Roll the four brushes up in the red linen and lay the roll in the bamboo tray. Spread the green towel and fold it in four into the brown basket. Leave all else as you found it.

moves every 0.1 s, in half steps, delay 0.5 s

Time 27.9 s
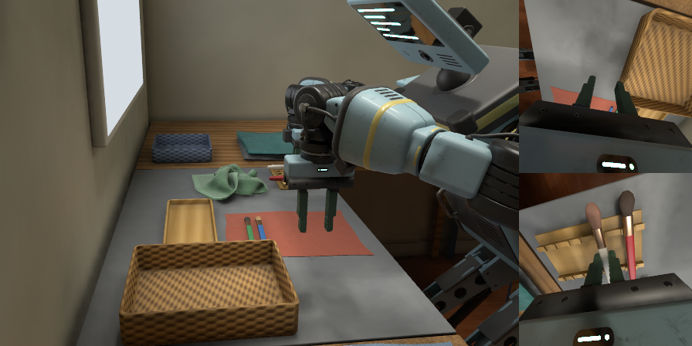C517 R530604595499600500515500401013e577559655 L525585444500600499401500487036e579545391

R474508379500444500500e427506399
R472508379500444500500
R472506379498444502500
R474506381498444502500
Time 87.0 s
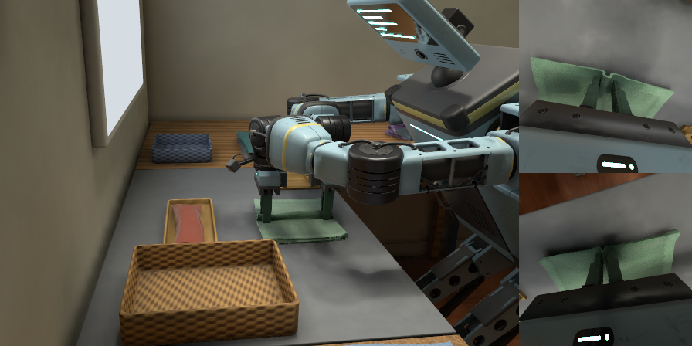C517 R542613523500600500512500401008e533563599 L505613518499600500488500599019e552563457

R500506500 L498506498500500500495
hold
hold
R488462510500484500500 L494464487500482500500
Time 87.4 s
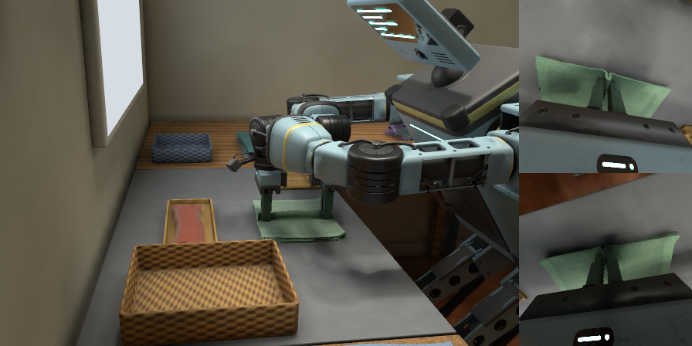C517 R542613523500600500512500401008e533563599 L506613518499600499488500599009e552563457

R475420521500466500500 L487422476502464500500
R467398522502458500500 L484400469504456503500
R461402519504454503500e501438508 L486402468503454505500
R452416513507450509500e505418507 L489416466505450509500e508454471
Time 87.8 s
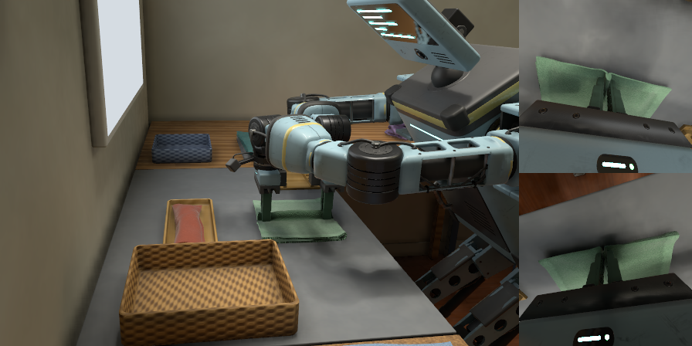C517 R542613523500600500512500401008e533563599 L506613518500600499488501599008e552562457

R440430510508446515500e507428497 L488432468508444513500
R435444503511444520500e507450493 L488446468510444518500
R433456501511444520500e508454489 L491456466509444520500
R432458498511444522500e511446493 L491456466511444520500
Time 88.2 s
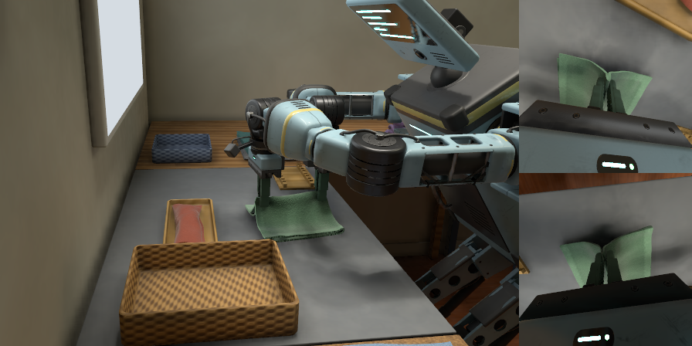C517 R538599526500600500532500405008e533556602 L503599514499600501468499595008e552556455

R432460498511444522500e510456497 L491460466511444520500
R430458496511442522500 L491458466511444520500
R430458496511442522500 L491458466511444522500
R432460496511444520500 L491460466511446522500
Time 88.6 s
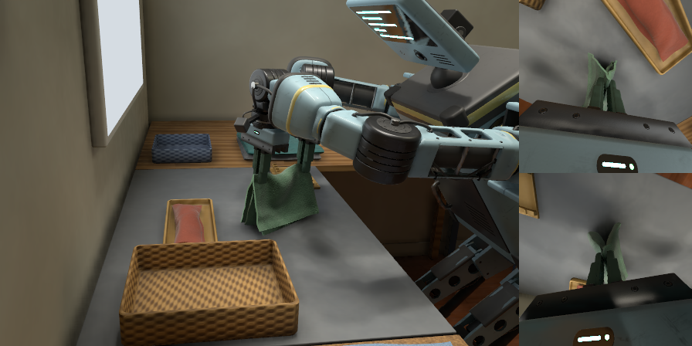C517 R526584528490599504565510424008e534542601 L501584507489599504435490575008e554549447

R432458494511444522500 L491458466511446520500
R434458495511444522500 L491458464509444520500
R438460495511448520500 L493462467509448520500
R462476497506468513500 L497476479506466513500
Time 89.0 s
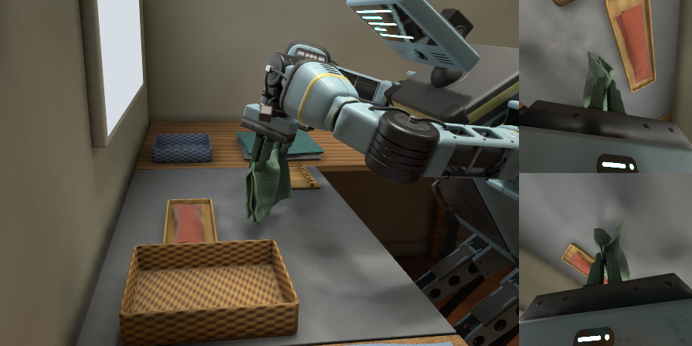C517 R511574527473596504587526458007e536533600 L499574500472596504413473541008e558546439

R488492498 L499492492
hold
hold
L500500500
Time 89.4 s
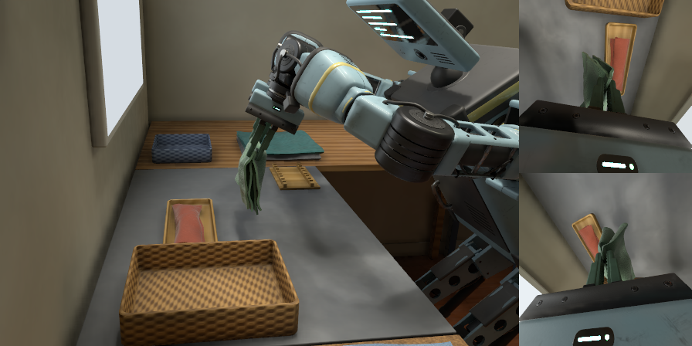C517 R496565526458591497591542498007e537531601 L497565492458591497409458502008e561543434

R500500500502498500500 B500501500
B500504500
B500508500
R500500498 B500513500
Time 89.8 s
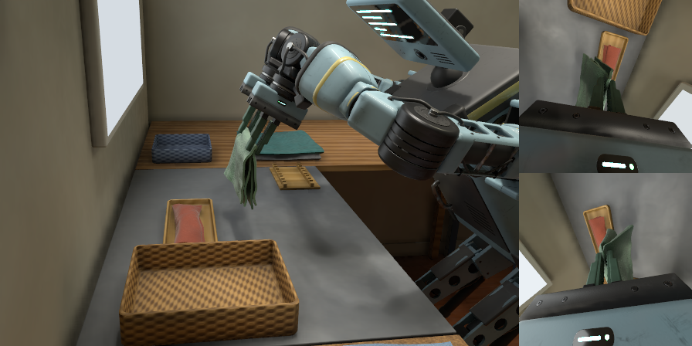C517 R491562526454588494588547512007e537530602 L497562490453588493413453487008e561542433

B500517500
B500521499
B500524499
B500527500
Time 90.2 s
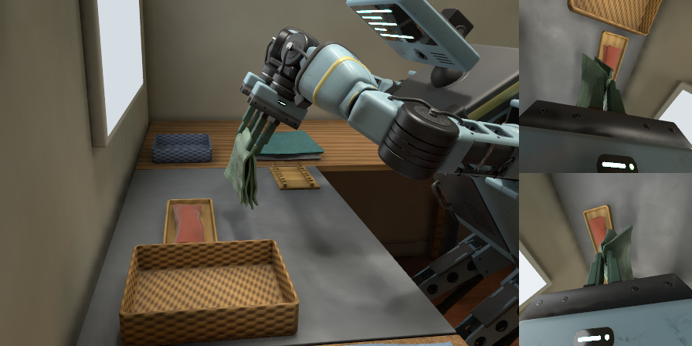C517 R491562526454588494588547512007e537530601 L497562489453588493413453487008e562542432

B500530500
B500533499
B500535499
B501536500
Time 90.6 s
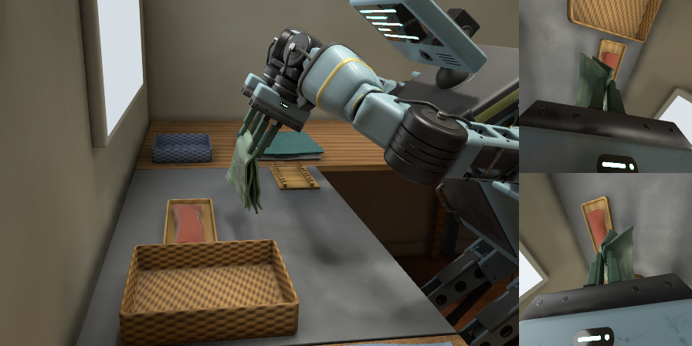C517 R492562519454588494588547512007e538530594 L498562482453588493413453488008e562542425

B501537500
B500538499
B500538499
B500538499
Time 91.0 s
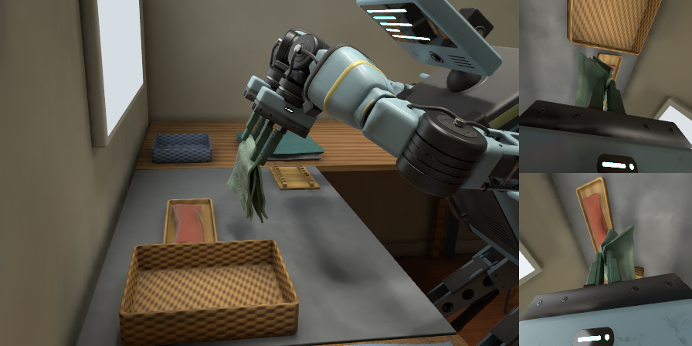C517 R494562506454588494588547512007e540530582 L499562470453588493413453488008e564542413

B500537500
B500536500
B500534500
B500532499
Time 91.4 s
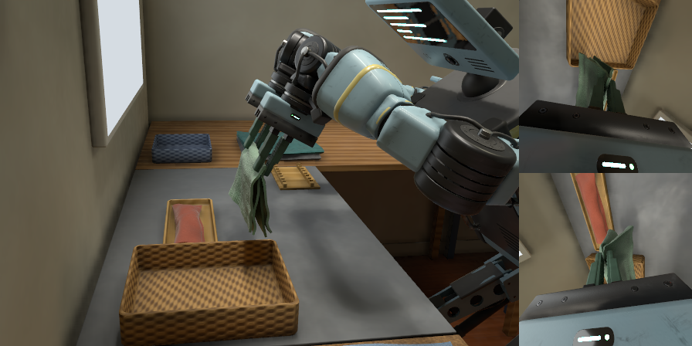C517 R496562491454589494588547512007e542530566 L501562454453588493413453488008e566542397

B500529499
B500526499
B500523500
B500520500
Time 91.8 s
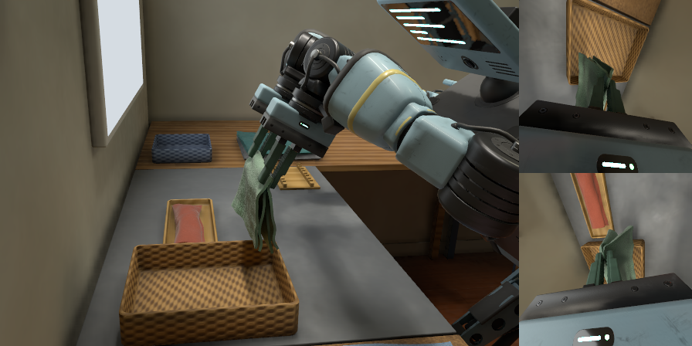C517 R498562475454588494588547512007e544530550 L503562438453588494413453488008e568542381

B500516500
B500512500
B500508500
hold
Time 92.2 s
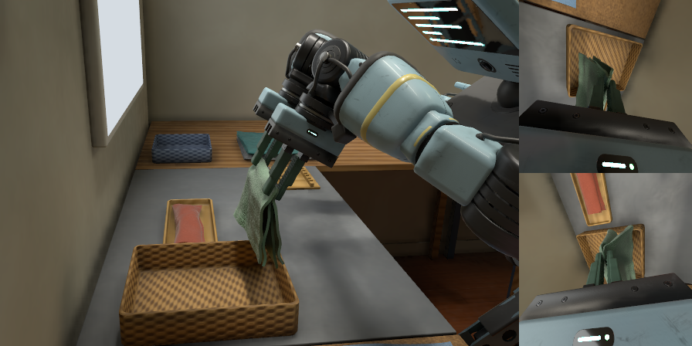C517 R500562462454588494588547512007e546530537 L505562426453588494413453488008e569542368

hold
hold
hold
hold
